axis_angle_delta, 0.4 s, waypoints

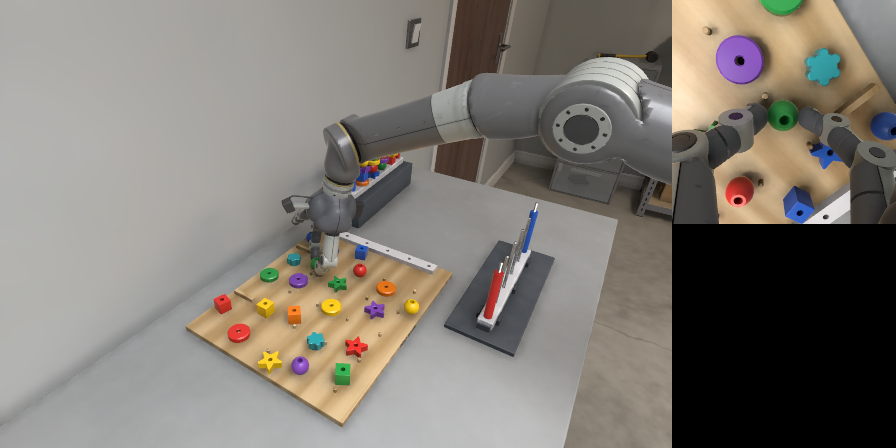R 857 -124 39, 21 6 -97, 66 -75 10, 26, tips 0 -27 176, 30 125 157, 0 23 178, -30 125 157. Base. Camera 469 536 595, 40 -76 -52, -88 -47 1

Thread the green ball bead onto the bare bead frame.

position: 0.0 0.0 -0.1; gripper: 0.9; thumb: 0.0 0.8 -0.3; index: 0.0 -0.8 0.6; middle: 0.0 -1.3 -0.5; ring: 0.0 -0.8 0.6
